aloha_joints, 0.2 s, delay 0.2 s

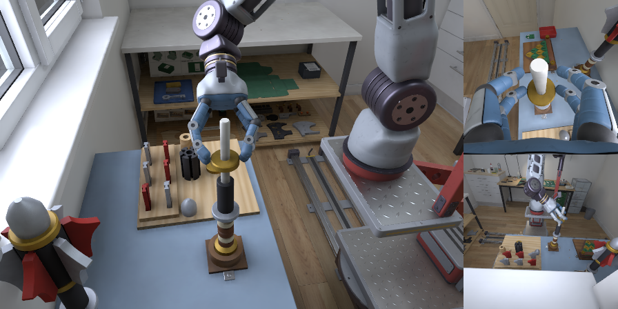R joints 5 11 124 61 64 -38, 726 164 317, 7 79 -61, 100 -9 -1, 51, tips 18 -34 147, 18 33 147, -18 34 147, -18 -33 146. Torso joints 364. Base. Camera 790 617 686, -13 -77 -63, -99 16 1
[0.081, 0.194, 2.173, 1.073, 1.114, -0.663, 0.41, 0.018, -0.034, 0.147, 0.018, 0.033, 0.147, -0.018, 0.034, 0.147, -0.018, -0.033, 0.146, 0.364, 0.000, 0.000, 0.000]

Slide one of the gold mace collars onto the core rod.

[0.080, 0.261, 2.212, 1.123, 1.063, -0.773, 0.41, 0.018, -0.034, 0.147, 0.018, 0.034, 0.147, -0.018, 0.032, 0.147, -0.018, -0.033, 0.147, 0.365, 0.000, 0.000, 0.000]
